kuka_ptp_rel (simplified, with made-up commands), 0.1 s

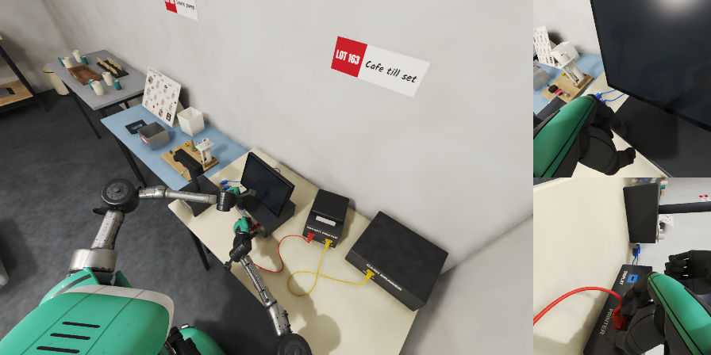R joints 85 13 -84 89 34 -47 -11, 599 143 50, 72 -6 -69, 9 100 1, 22, tips 14 22 124, 15 73 125, 6 44 73, -10 40 63, -22 40 57. L joints 123 44 -117 96 -118 75 -65, 641 247 97, 22 -12 -97, -59 -81 -3, 11, tips 15 -26 125, 16 -61 124, 6 -43 74, -10 -40 66, -22 -39 59. Torso joints 181. Base. Camera 241 -250 963, 51 45 -74, 68 -74 2

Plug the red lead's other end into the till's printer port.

R: PTP_REL {A1 0.00, A2 -0.04, A3 0.00, A4 -0.07, A5 0.02, A6 0.02, A7 -0.03}
R: GRIP(17.8)
R: SET_ring({ring_x 0.0, ring_y -0.5, ring_z 1.1})
L: PTP_REL {A1 -0.02, A2 -0.01, A3 0.00, A4 -0.05, A5 0.01, A6 -0.03, A7 -0.03}
L: GRIP(14.2)
L: SET_thumb({thumb_x -0.2, thumb_y 1.3, thumb_z 0.8})
L: SET_index({index_x -0.1, index_y -1.3, index_z 0.1})
